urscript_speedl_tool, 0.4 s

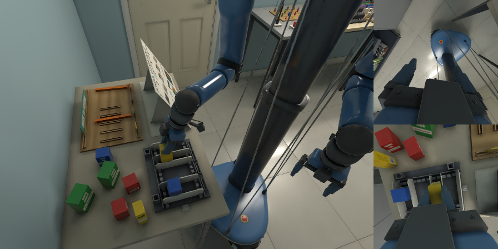R -61 633 435, -33 94 -11, -28 1 96, 29. L 416 609 295, 0 100 0, -76 0 65, 94. Base. Camera 762, 2 76 66, 100 -3 0

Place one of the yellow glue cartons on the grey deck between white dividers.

speedl(in_tool([-0.021, 0.001, 0.059, 0.00, 0.00, 0.00]), a=5) # right
rq_move(143) # right
speedl(in_tool([0.000, 0.000, 0.000, 0.00, 0.00, 0.00]), a=5) # left
rq_move(0) # left
set_base([0.000, 0.000, 0.000])
